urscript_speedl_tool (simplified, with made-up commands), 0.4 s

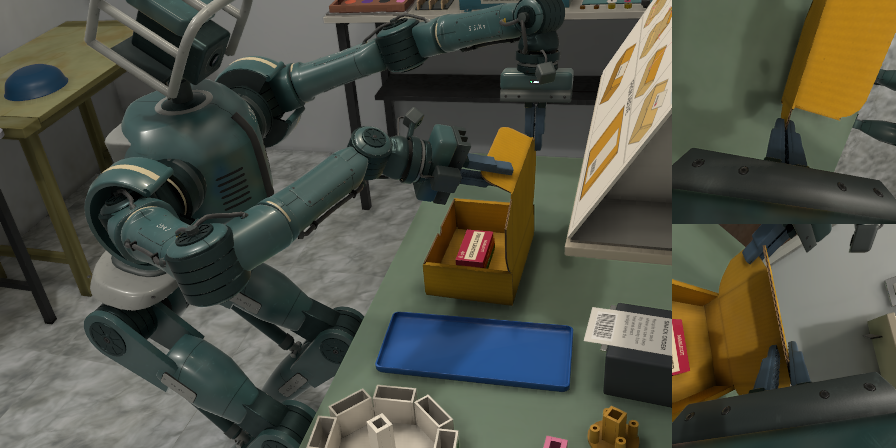R 168 587 1007, 93 36 11, 37 -92 -14, 14. L 249 619 1156, -8 98 -19, -95 -2 30, 2. Base. Camera 1529, -7 53 84, 99 14 0

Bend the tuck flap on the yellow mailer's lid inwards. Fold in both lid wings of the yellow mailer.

right: speedl(in_tool([-0.016, 0.022, -0.006, 0.61, -0.02, 0.30]), a=5)
right: rq_move(190)
left: speedl(in_tool([0.000, 0.000, 0.000, 0.00, 0.00, 0.00]), a=5)
left: rq_move(255)
set_base([0.000, 0.000, 0.000])
